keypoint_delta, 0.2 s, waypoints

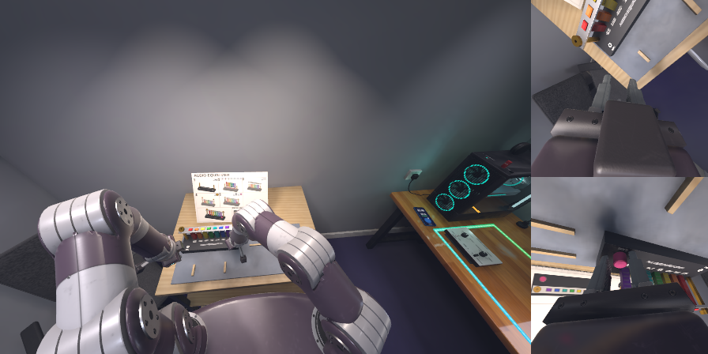R -158 867 419, -24 91 35, -81 0 -58, 34. L -359 714 298, -19 93 32, 47 37 -80, 31. Base. Camera 927, 0 70 72, 100 0 0

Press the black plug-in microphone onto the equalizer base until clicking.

R504484494499500500499500500 L518504501505500500505501500 B500500500
